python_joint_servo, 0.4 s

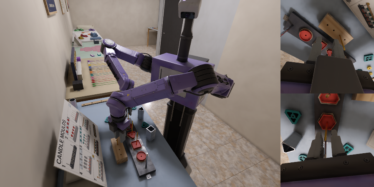R joints 127 50 46 136 76 74 -24, 350 -164 137, 1 2 -100, 98 -20 0, 22. L joints 119 -2 49 73 -24 -77 80, 532 -29 177, 0 0 -100, 6 -100 0, 27. Torso joints 767. Base. Camera 826 343 718, -65 -55 -52, -66 75 3
right.servo_j([2.210, 0.867, 0.805, 2.372, 1.323, 1.298, -0.411])
right.gripper.move(0.022)
left.servo_j([2.079, -0.040, 0.863, 1.276, -0.422, -1.343, 1.389])
left.gripper.move(0.027)
torso.move(0.767)
base.move(0.000, 0.000, 0.000)

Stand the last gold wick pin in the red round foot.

right.servo_j([2.325, 0.925, 0.816, 2.361, 1.404, 1.408, -0.591])
right.gripper.move(0.030)
left.servo_j([2.079, -0.041, 0.863, 1.275, -0.422, -1.344, 1.389])
